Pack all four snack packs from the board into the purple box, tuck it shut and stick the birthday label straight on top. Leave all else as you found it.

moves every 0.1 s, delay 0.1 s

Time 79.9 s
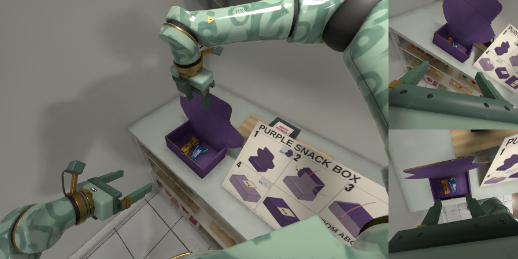C550 R508585349519597518569500428056e566521318 L459616303555555563583476449110e400609206 E487550

E574535
hold
hold
hold
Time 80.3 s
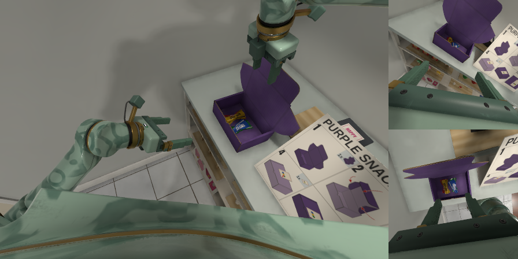C560 R549581339524597510539500408056e593517290 L488612314573555540560476423110e399605243 E507559

hold
hold
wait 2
R500497500 L500498500
R500492500e499491499 L500492500e496490503
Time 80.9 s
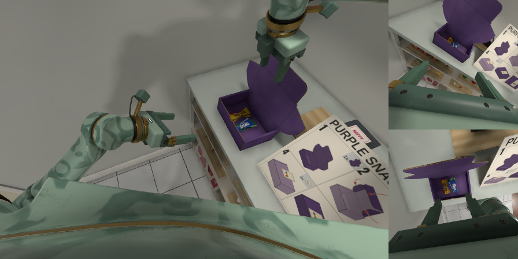C560 R552581338524597510537500407056e594517288 L489612314574555538558476422110e399605245 E508560

R500484499e497479497 L500484499e494480505
R500477499e496471496 L500478499e494475505
R499473498e496469496 L500474499e495475506
R500473500e496470496 L500473500e495474506
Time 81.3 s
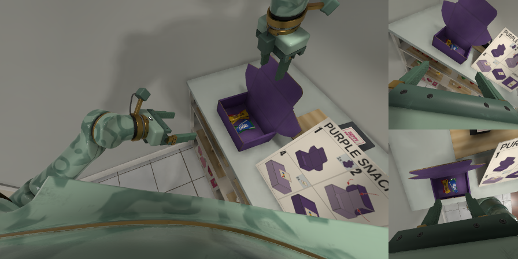C560 R552580339524597510537500407056e594516288 L490611316574555538558476422110e397605248 E508560

R500478500e497474497 L500477500e497476503
R500480500e497476498 L500480500e498477501
R500478500e497475498 L500479499e498477501
R500479499e498476498 L500479499e498477501
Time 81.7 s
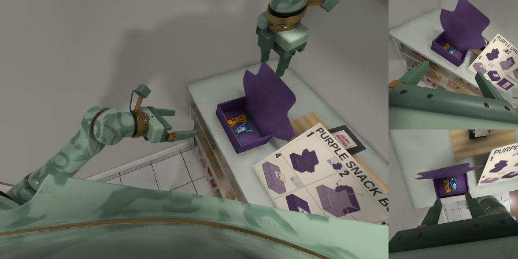C560 R552579341524597510537500407056e592514288 L490611317574555538558476422110e396603251 E508560

R500479499e498475498 L500479500e498477502
R500480500e497476498 L500480500e498477502
R500481500e497477499 L500481499e498478501
R500485500e498479500 L500484499e498478499
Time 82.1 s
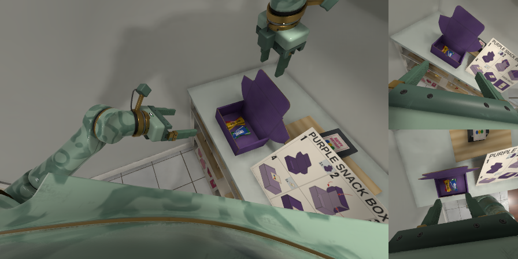C560 R552579342524597510537500407056e591512289 L490611318574555538558476422110e395603253 E508560

R500492500e498486500 L500492500e498484499
hold
hold
hold
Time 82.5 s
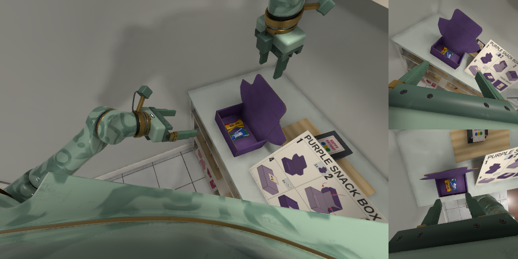C560 R552582342524597510537500407056e590511289 L490613318574555538558476422110e395601253 E508560

hold
hold
hold
L502498500499500498500
L506495502499500496500
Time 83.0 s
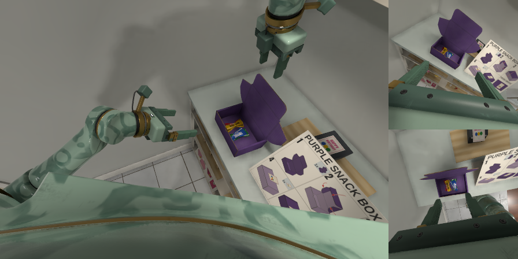C560 R552581342524597510537500407056e590511289 L490612318575555538558475422110e395601253 E508560

L510493504499500493500e504502504
L513490505498500490500e504502506
L515487507497500488500e505502507
L518483509497500485500e508503508
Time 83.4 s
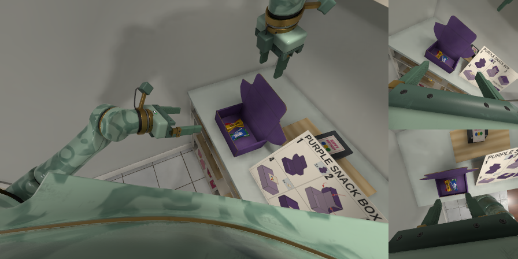C560 R552581342524597510537500407056e590511289 L495609320580547537555467423110e396602254 E508560

L519480512497499482500e509504508
L520475515496497479500e511504509
L519471518494496477500e513504511
L517469523493495475500e514504512
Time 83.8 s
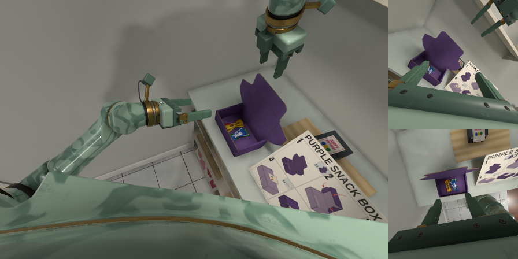C560 R552581342524597510537500407056e590511289 L503600326589525537545449427110e400603258 E508560

L514466528492494473500e515504514
L510464533491492471500e517503515
L505465538489489470500e518503516
L499467545487487468500e520502517
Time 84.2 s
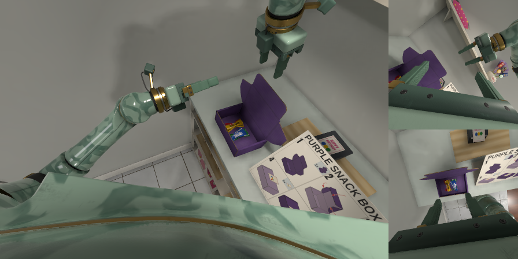C560 R552581342524597510537500407056e590511289 L509586339589494545526425439110e407605265 E508560

L494471550485485468500e521501518
L488479555483483468500e523499519
L483488558481481469500e524498520
L479499559478480471500e525498520
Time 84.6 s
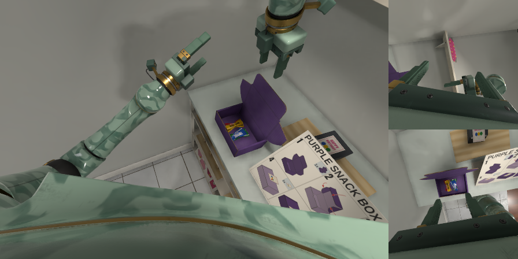C560 R552581342524597510537500407056e590511289 L506575360569470566497408461110e415605273 E508560

L477513559474478473500e527496520
L477524554473477476500e526493521
L478534548471475480500e526490522
L479543540470476485500e524489522
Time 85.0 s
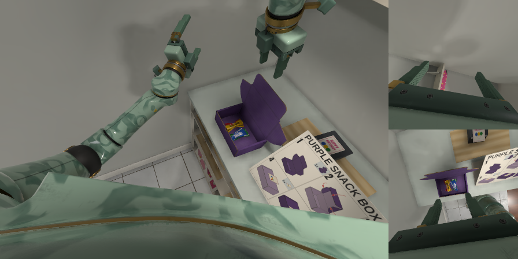C560 R552581342524597510537500407056e590511289 L497581384533480592469405491110e426603281 E508560

L480549531469477490500e523488522
L480552521468479496500e520486520
L480551512468482503500e516485519
L479548505467487509500e513484519
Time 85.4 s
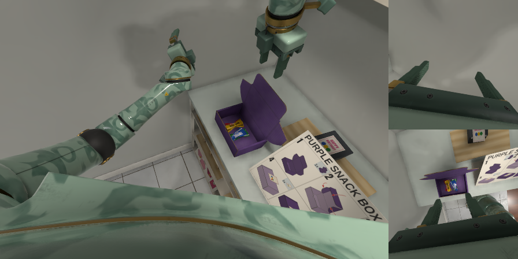C560 R552581342524597510537500407056e590511289 L489602396502521598457412520110e435598290 E508560

L479544498467493512500e509484517
L480539493467498513500e505483517
L481534489467503513500e503483516
L483528486468508512500e501484515
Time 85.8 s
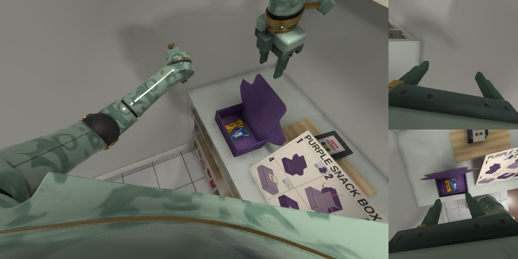C560 R552581342524597510537500407056e590511289 L480620395487562578469423556110e439591297 E508560

L486521483469512510500e499484514
L489515482471514508500e499484513
L492510481473516505500e499484513
L494505481475517502500e498485511
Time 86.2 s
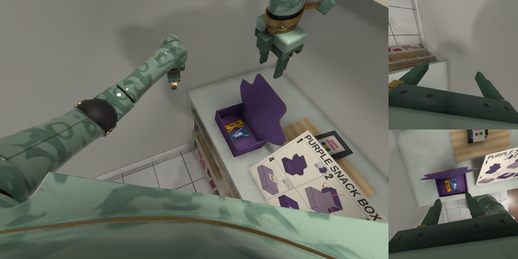C560 R552581342524597510537500407056e590511289 L475629388487587547493452587110e438585303 E508560

L496501481477517500500e498486510
L499498482480517498500e499487509
L501495484482517496500e499487508
L502493485485517495500e498488507
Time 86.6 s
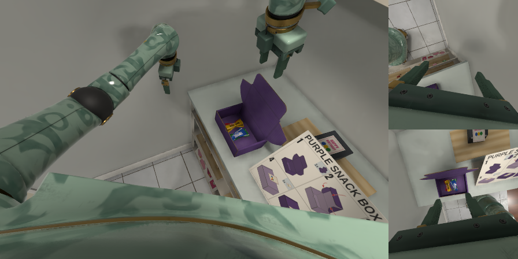C560 R552581342524597510537500407056e590511289 L473629380496598520517481597110e437579307 E508560

L501493486487516495500e498490506
L501492489489513495500e500490505
L502492491491511495500e500492503
L502492493494510495500e498493504
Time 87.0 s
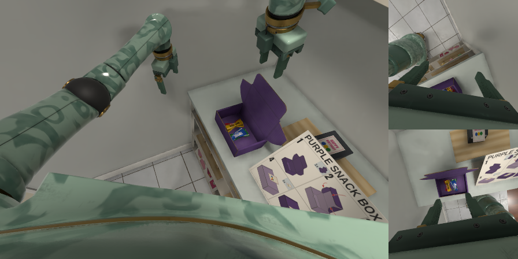C560 R552581342524597510537500407056e590511289 L474626375505600502538497593110e437574310 E508560

L501495494495508496500
L501496495497505497500
L501497497498503498500
hold
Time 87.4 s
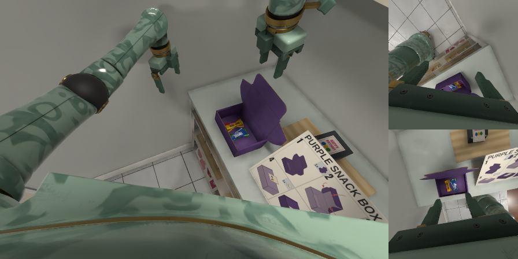C560 R552581342524597510537500407056e590511289 L475624373510599495547500588110e436572311 E508560

hold
hold
hold
B501502495
B505506485
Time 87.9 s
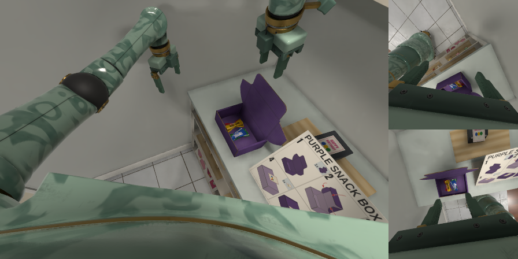C560 R552581342524597510537500407056e590511289 L475624373511599494548500588110e436572311 E508560

B509510472
B512514460
L500500501 B515518450
B518522440
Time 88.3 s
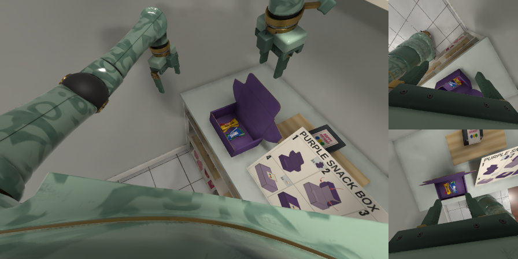C560 R552581342524597510537500407056e590511290 L475624373511599494547500588110e436572309 E508560

B521524433
B523526426
B524527423
B525528421
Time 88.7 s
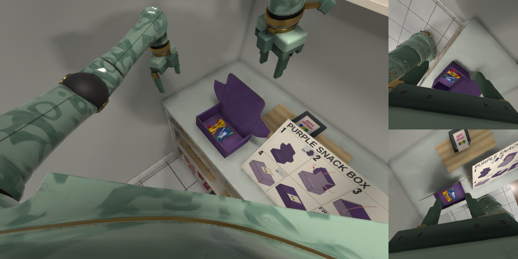C560 R552581342524597510537500407056e590511290 L475624373511599494547500588110e436572308 E508560

B526529420
B524527423
B523526425
B521524432
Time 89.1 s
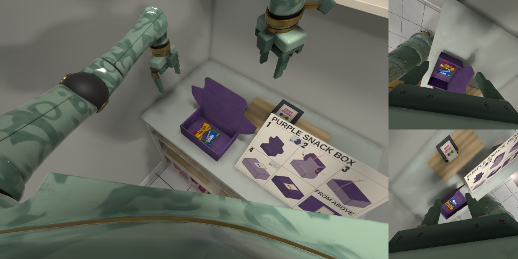C560 R552581342524597510537500407056e590511290 L475624373511599494547500588110e436572308 E508560

B519522441
B516519450
B512515459
B508510471
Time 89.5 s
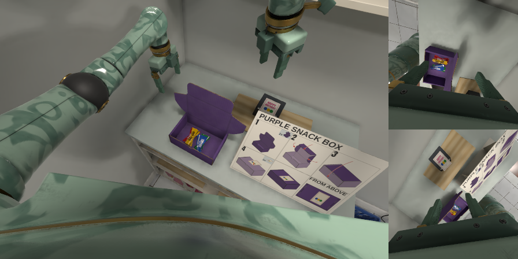C560 R552581342524597510537500407056e590511289 L475624373511599494548500588110e436572309 E508560

B505506484
hold
hold
hold
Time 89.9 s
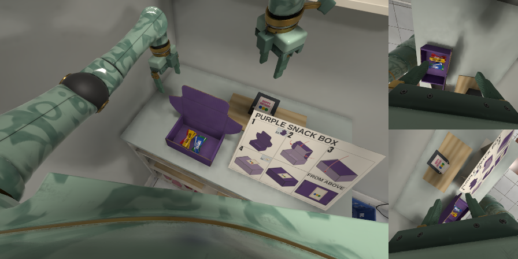C560 R552581342524597510537500407056e590511289 L475624373511599494547500588110e437572311 E508560

R499500499 B500500500
R492501501500500504500
R479502503501500510500e499503502
R464502505501500517500e497504503
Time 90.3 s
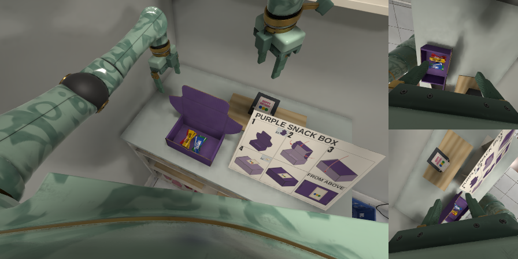C560 R550582343520597510537502407056e590511289 L475624373511599494547500588110e437572311 E508560

R447500506502500524500e496506504
R434495507502502531500e496509505
R424486510502505538500e497511505
R422475512501509541500e497512505
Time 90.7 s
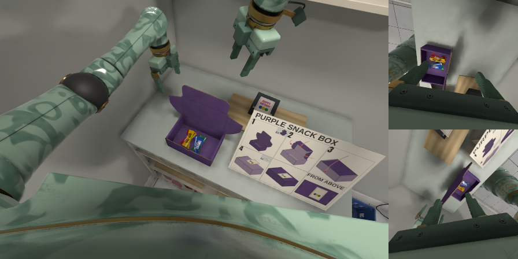C560 R527581346484598513532517407056e588514291 L475624373511599494547500588110e437572311 E508560

R423464515500512544500e497513505
R432455518500514543500e497513505
R443450521499515541500e498513504
R459452521497515536500e499512503
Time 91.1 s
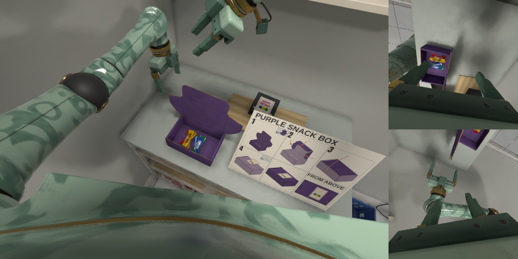C560 R496566353434572521501528404056e586518293 L475624373511599494547500588110e437572311 E508560

R472457520497514530500e499511503
R483467516498511523500e500509502
R491479510499506514500e500506501
R497491504499503506500
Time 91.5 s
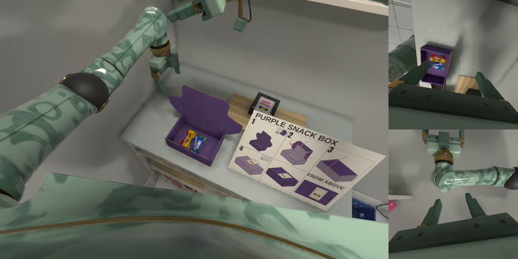C560 R485550361416545532475520405056e585522295 L475624373511599494547500588110e437572311 E508560

R499497501500501502500
hold
hold
hold
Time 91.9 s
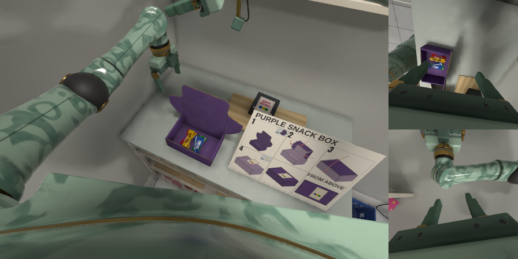C560 R485549361415542533473519406056e585522295 L475623373511599494547500588110e437572311 E508560

R500501499499500501500
R500503498495502503500
R499507497490504506500
R499512496484506510500
R500516496478509513500
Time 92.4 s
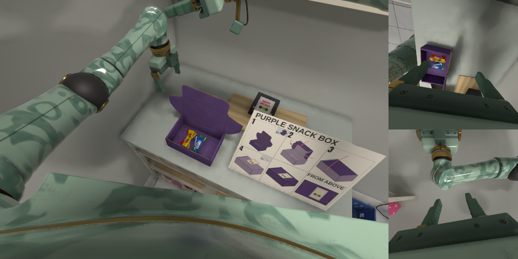C560 R485551361414541532469511405056e585524295 L475623373511599494547500588110e437572311 E508560

R501520496473511516500
R501524495468513519500
R502528495462516522500
R504530496456518525500
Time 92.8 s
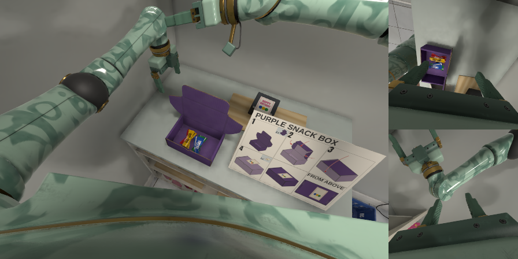C560 R485559359411532532458467416056e588533295 L475623373511599494547500588110e437572311 E508560

R508533499451522529500
R512535504447526532500
R519536512447531534500
R527534521452535532500
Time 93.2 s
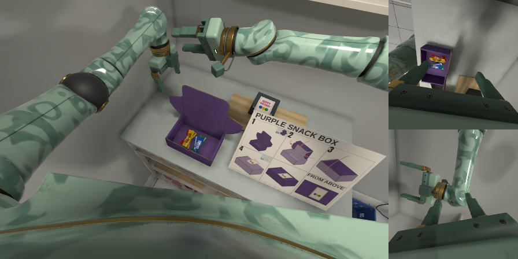C560 R488573359412520542467409476056e592548292 L475623373511599494547500588110e437572311 E508560

R535531528459538526500
R542531530465539519500e502524490
R546531526470537512500e501521491
R548533518472534506500e499518493
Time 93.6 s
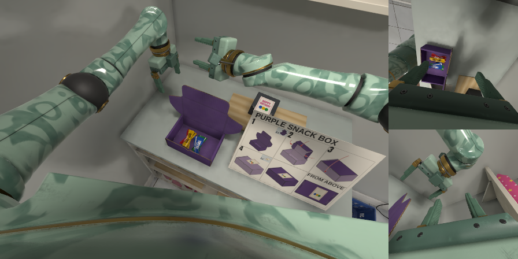C560 R502587370435524572513410542056e594561287 L475624373511599494547500588110e436572311 E508560

R547535508472531501500e498516494
R544537496471527498500e497514495
R540539484470522497500e498513494
R534536474470517496500e498512495
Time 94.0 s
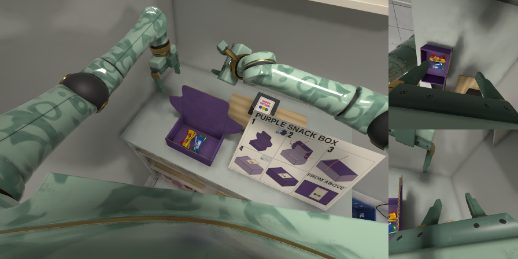C560 R521602374469554578542434562056e594569284 L475624373511599494547500588110e436572311 E508560

R528533467470513495500e497511495
R522528463471508495500e497510496
R518522461473504495500e497509496
R514516462476501496500e497509496
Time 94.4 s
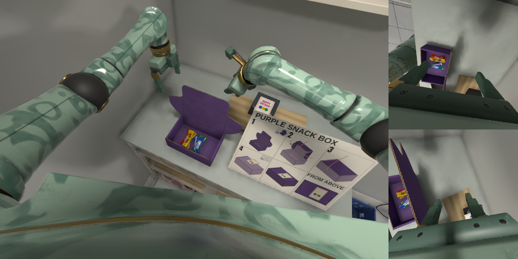C560 R534617361485584552554462576056e594574281 L475624373511599494547500588110e436572311 E508560

R511511464478499497500e497507497
R509507468481497498500e498506497
R508504473484496498500e498505498
R506502478487496499500e498504498
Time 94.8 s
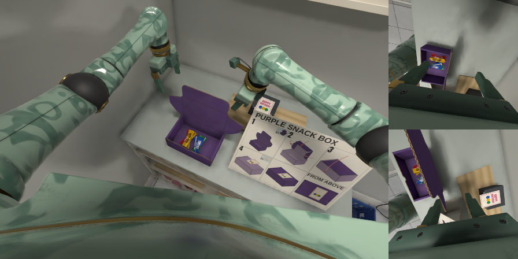C560 R539623345489597523553486584056e593577279 L475624373511599494547500588110e437572311 E508560

R504501484490496499500e498503499
R503499489493497499500e498502500
R502499493496498499500
R501499497
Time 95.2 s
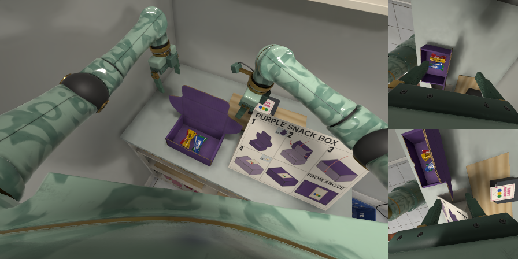C560 R541624338489599507548499588056e593579278 L475624373511599494547500588110e437572311 E508560

R501499499500499500500
R500499500
hold
R499501500500500500497 L500500499500500500497
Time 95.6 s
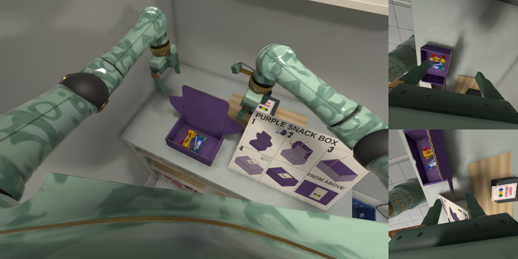C560 R541623337489599506547500588056e593579278 L475623373511599494547500588110e436572311 E508560

R498517497 L502511495
R497537494500501500497 L504525490500500500497
R496543495 L505531489
R496537498501500500497 L504529492501500500497
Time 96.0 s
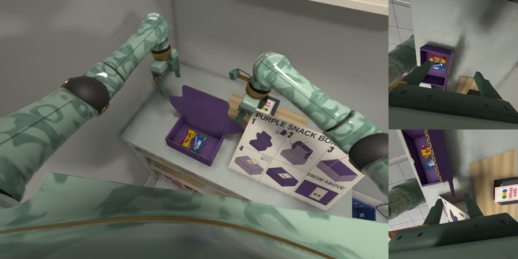C560 R540631336489599505547501588050e591583276 L476629371511599494547500588104e436575309 E508560

R497523500 L503527496
R499509500500500500497 L503524498500500500497
R499501499500506500500 L502515498
R498500496500514499497 L501505499500500500497
